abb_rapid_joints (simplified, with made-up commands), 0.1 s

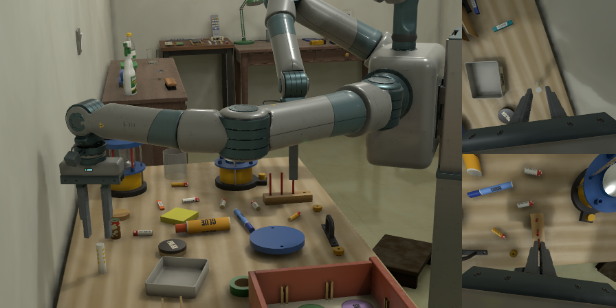R joints 123 -8 -114 125 -75 49 103, 328 95 78, 0 0 -100, 31 -95 0, 4. L joints 95 68 -93 67 91 -92 -73, 603 661 102, 0 0 -100, 95 30 0, 35. Torso joints 617. Base. Camera -194 1785 688, 37 -88 -30, -92 -38 -3
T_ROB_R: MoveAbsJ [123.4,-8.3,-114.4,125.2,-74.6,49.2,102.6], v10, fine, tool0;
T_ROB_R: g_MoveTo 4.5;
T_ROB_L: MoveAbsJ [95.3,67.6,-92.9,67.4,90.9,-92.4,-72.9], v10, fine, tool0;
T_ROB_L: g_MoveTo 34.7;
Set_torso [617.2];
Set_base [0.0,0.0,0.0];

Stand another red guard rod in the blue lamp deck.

T_ROB_R: MoveAbsJ [124.1,-7.6,-113.3,125.1,-73.0,50.1,101.6], v50, fine, tool0;
T_ROB_R: g_MoveTo 0.5;
